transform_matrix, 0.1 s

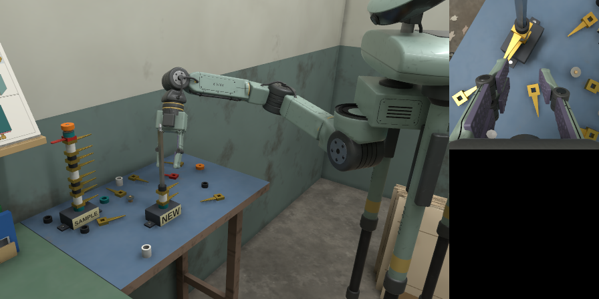R 742 -32 136, 0 47 -88, 100 0 0, 39. Base. Camera 481 966 608, 9 -92 -39, -99 -11 3
matrix: 0.001 1.000 0.002 0.742 0.885 -0.002 0.466 -0.032 0.466 0.001 -0.885 0.136; gripper: 0.039
base: 0.000 0.000 0.000

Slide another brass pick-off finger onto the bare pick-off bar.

matrix: -0.070 0.997 -0.038 0.751 0.892 0.080 0.445 -0.049 0.447 -0.003 -0.895 0.112
